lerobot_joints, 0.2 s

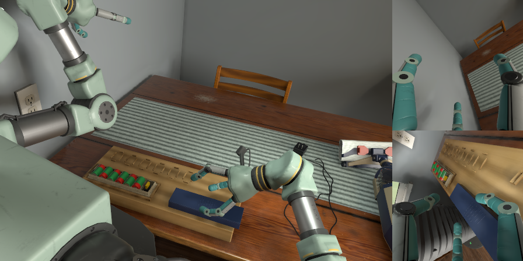R joints 48 39 -41 95 -104 97 -88, 473 -100 113, -15 80 -59, 11 -57 -81, 79, tips 0 -47 147, 41 23 147, -41 24 147. L joints 73 -4 18 121 52 -158 131, 586 332 474, 93 20 -31, 18 -98 -11, 142, tips 0 82 147, 71 -41 147, -71 -41 147. Torso joints 297. Camera -62 -308 675, 76 36 -55, 48 -87 9
{"right_j1.pos": 47.8, "right_j2.pos": 38.6, "right_j3.pos": -41.3, "right_j4.pos": 95.5, "right_j5.pos": -104.4, "right_j6.pos": 97.3, "right_j7.pos": -88.4, "right_grip.pos": 55, "right_thumb_x.pos": 0.0, "right_thumb_y.pos": -47.3, "right_thumb_z.pos": 147.0, "right_index_x.pos": 41.1, "right_index_y.pos": 23.5, "right_index_z.pos": 146.8, "right_middle_x.pos": -40.8, "right_middle_y.pos": 23.6, "right_middle_z.pos": 146.7, "left_j1.pos": 73.4, "left_j2.pos": -3.6, "left_j3.pos": 17.6, "left_j4.pos": 120.7, "left_j5.pos": 52.4, "left_j6.pos": -158.3, "left_j7.pos": 130.9, "left_grip.pos": 100, "left_thumb_x.pos": 0.0, "left_thumb_y.pos": 82.0, "left_thumb_z.pos": 146.6, "left_index_x.pos": 71.1, "left_index_y.pos": -41.1, "left_index_z.pos": 146.5, "left_middle_x.pos": -71.1, "left_middle_y.pos": -41.0, "left_middle_z.pos": 146.5, "t1.pos": 297.3}

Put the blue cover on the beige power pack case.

{"right_j1.pos": 47.0, "right_j2.pos": 38.9, "right_j3.pos": -41.4, "right_j4.pos": 94.5, "right_j5.pos": -103.8, "right_j6.pos": 97.0, "right_j7.pos": -90.0, "right_grip.pos": 56, "right_thumb_x.pos": 0.0, "right_thumb_y.pos": -47.1, "right_thumb_z.pos": 146.9, "right_index_x.pos": 40.6, "right_index_y.pos": 23.5, "right_index_z.pos": 146.7, "right_middle_x.pos": -41.4, "right_middle_y.pos": 24.1, "right_middle_z.pos": 146.7, "left_j1.pos": 73.4, "left_j2.pos": -3.6, "left_j3.pos": 17.5, "left_j4.pos": 120.7, "left_j5.pos": 52.3, "left_j6.pos": -158.3, "left_j7.pos": 130.9, "left_grip.pos": 100, "left_thumb_x.pos": 0.0, "left_thumb_y.pos": 82.0, "left_thumb_z.pos": 146.6, "left_index_x.pos": 71.1, "left_index_y.pos": -41.1, "left_index_z.pos": 146.5, "left_middle_x.pos": -71.1, "left_middle_y.pos": -41.0, "left_middle_z.pos": 146.5, "t1.pos": 297.4}
